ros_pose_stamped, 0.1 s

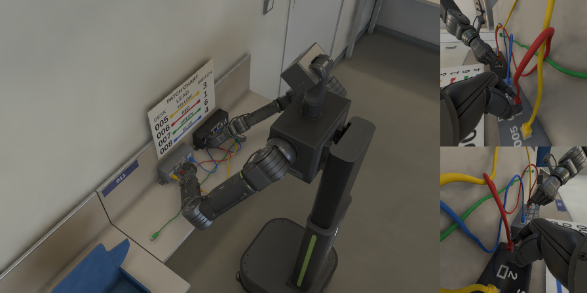R 546 -50 41, 74 -2 -67, 2 100 -1, 4, tips 13 27 104, 13 50 105, 6 37 55, -9 35 49, -18 35 44. L 535 158 42, 75 0 -66, -1 100 -1, 4, tips 13 -28 104, 13 -51 105, 5 -38 53, -9 -36 47, -18 -35 43. Base. Camera -285 932 1554, 39 -51 -77, -80 -59 -2
right_pose: {position: {x: 0.5456, y: -0.0503, z: 0.0415}, orientation: {x: 0.005, y: 0.915, z: -0.007, w: 0.404}}
right_gripper: {position: 0.0043}
right_thumb: {thumb_x: 0.0132, thumb_y: 0.0267, thumb_z: 0.1042}
right_index: {index_x: 0.0135, index_y: 0.0502, index_z: 0.1053}
right_middle: {middle_x: 0.0055, middle_y: 0.0370, middle_z: 0.0552}
right_ring: {ring_x: -0.0088, ring_y: 0.0351, ring_z: 0.0491}
right_little: {little_x: -0.0179, little_y: 0.0348, little_z: 0.0442}
left_pose: {position: {x: 0.5354, y: 0.1576, z: 0.0423}, orientation: {x: -0.007, y: 0.910, z: -0.003, w: 0.415}}
left_gripper: {position: 0.0036}
left_thumb: {thumb_x: 0.0126, thumb_y: -0.0284, thumb_z: 0.1039}
left_index: {index_x: 0.0131, index_y: -0.0509, index_z: 0.1046}
left_middle: {middle_x: 0.0052, middle_y: -0.0382, middle_z: 0.0526}
left_ring: {ring_x: -0.0088, ring_y: -0.0357, ring_z: 0.0469}
left_little: {little_x: -0.0182, little_y: -0.0346, little_z: 0.0430}
base: {forward: 0.0000, left: 0.0000, turn_left: 0.000}

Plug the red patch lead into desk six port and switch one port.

right_pose: {position: {x: 0.5462, y: -0.0499, z: 0.0413}, orientation: {x: 0.005, y: 0.915, z: -0.007, w: 0.404}}
right_gripper: {position: 0.0001}
right_thumb: {thumb_x: 0.0136, thumb_y: 0.0328, thumb_z: 0.1023}
right_index: {index_x: 0.0136, index_y: 0.0459, index_z: 0.1038}
right_middle: {middle_x: 0.0055, middle_y: 0.0371, middle_z: 0.0554}
right_ring: {ring_x: -0.0089, ring_y: 0.0351, ring_z: 0.0492}
right_little: {little_x: -0.0179, little_y: 0.0338, little_z: 0.0452}
left_gripper: {position: 0.0000}
left_thumb: {thumb_x: 0.0139, thumb_y: -0.0408, thumb_z: 0.0998}
left_index: {index_x: 0.0148, index_y: -0.0399, index_z: 0.1006}
left_ring: {ring_x: -0.0085, ring_y: -0.0355, ring_z: 0.0469}
left_little: {little_x: -0.0179, little_y: -0.0346, little_z: 0.0431}
base: {forward: 0.0002, left: 0.0000, turn_left: 0.000}
